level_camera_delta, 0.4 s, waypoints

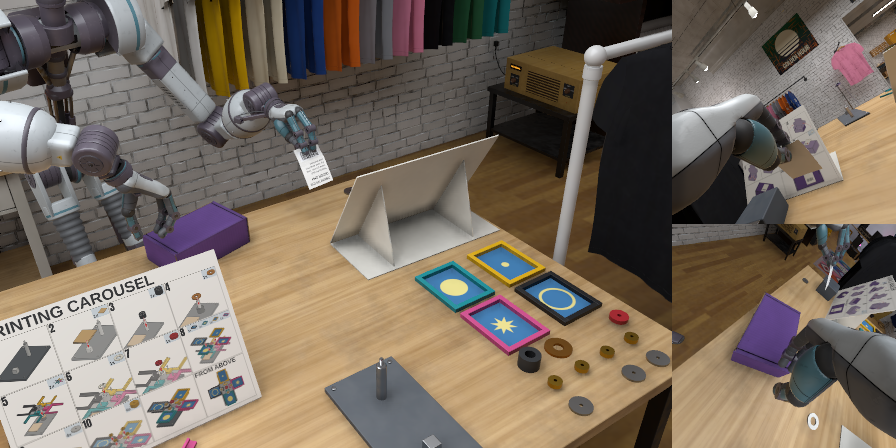R -475 760 1248, -12 99 -11, 77 17 62, 30, tips 21 33 153, 30 83 154, 6 83 154. L -112 698 1544, 46 70 -55, -43 72 55, 0, tips 22 -50 153, 30 -65 155, 6 -69 154. Base. Camera 907, -2 52 85, 100 4 0

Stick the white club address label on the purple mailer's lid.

R500499500500499500499t500500500i500501500m500500500 L370510429492491493500t501491496i499508497m499503498 B500500500
